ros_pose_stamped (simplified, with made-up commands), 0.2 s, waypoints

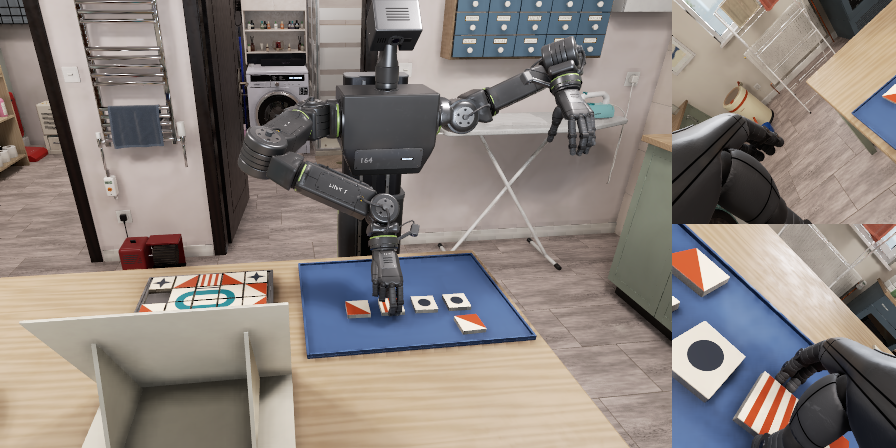R 545 -77 882, -1 0 -100, 100 -2 -1, 48, tips 13 8 105, 20 68 105, 5 69 105, -8 34 55, -18 33 50. L 417 324 1187, 0 0 -100, -100 -1 0, 81, tips 13 10 103, 18 -89 104, 3 -90 105, -11 -90 102, -24 -88 86. Base. Camera 1355 -296 1475, -89 11 -44, 12 99 0
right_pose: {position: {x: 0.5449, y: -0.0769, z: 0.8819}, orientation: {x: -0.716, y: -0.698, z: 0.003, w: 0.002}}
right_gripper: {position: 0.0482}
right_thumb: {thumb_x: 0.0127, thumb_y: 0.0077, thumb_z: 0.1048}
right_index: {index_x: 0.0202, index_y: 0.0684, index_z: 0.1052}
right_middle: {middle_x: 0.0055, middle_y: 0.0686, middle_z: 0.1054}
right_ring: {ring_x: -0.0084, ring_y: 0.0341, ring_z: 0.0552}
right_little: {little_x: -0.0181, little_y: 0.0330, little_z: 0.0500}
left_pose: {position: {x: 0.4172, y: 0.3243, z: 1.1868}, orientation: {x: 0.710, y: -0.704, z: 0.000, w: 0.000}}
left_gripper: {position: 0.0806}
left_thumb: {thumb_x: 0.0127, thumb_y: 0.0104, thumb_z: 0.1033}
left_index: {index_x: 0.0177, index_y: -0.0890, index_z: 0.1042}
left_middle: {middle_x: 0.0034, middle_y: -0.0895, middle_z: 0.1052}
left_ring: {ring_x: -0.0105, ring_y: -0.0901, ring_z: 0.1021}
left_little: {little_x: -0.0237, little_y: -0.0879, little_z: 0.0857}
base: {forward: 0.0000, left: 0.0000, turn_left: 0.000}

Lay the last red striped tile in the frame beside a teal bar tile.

right_pose: {position: {x: 0.5447, y: -0.0768, z: 0.8777}, orientation: {x: -0.716, y: -0.698, z: 0.003, w: 0.002}}
right_gripper: {position: 0.0441}
right_thumb: {thumb_x: 0.0125, thumb_y: 0.0089, thumb_z: 0.1048}
right_index: {index_x: 0.0202, index_y: 0.0667, index_z: 0.1052}
right_middle: {middle_x: 0.0055, middle_y: 0.0671, middle_z: 0.1053}
right_ring: {ring_x: -0.0085, ring_y: 0.0342, ring_z: 0.0545}
right_little: {little_x: -0.0179, little_y: 0.0331, little_z: 0.0501}
left_pose: {position: {x: 0.4171, y: 0.3243, z: 1.1868}, orientation: {x: 0.710, y: -0.704, z: 0.000, w: 0.000}}
